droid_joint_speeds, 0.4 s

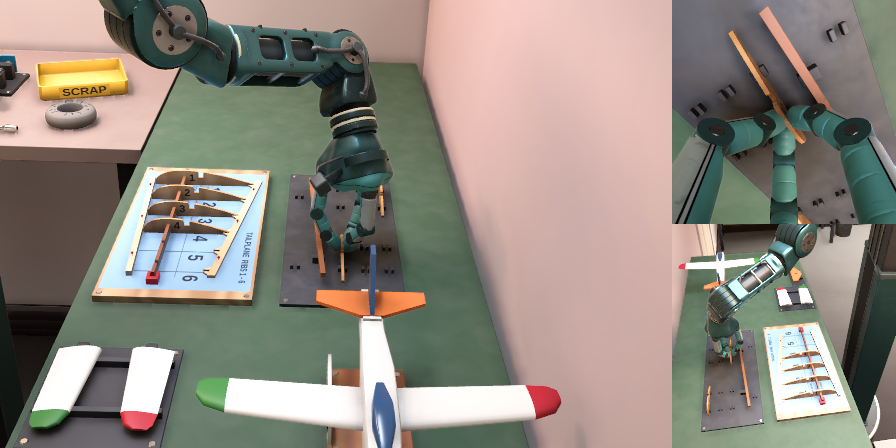R joints -46 19 60 -37 -87 -80, 384 226 23, -6 -1 -100, -63 77 3, 0, tips 0 -6 151, 9 5 153, -6 3 152. Torso joints 834. Base. Camera 506 -755 598, -12 87 -49, 99 16 4

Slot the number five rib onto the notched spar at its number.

[0.00, -0.05, 0.28, 0.00, -0.18, -0.14, 0.85, 0.000, 0.003, -0.003, -0.005, -0.003, -0.008, 0.005, -0.003, -0.007, 0.000, 0.000, 0.000, 0.000]
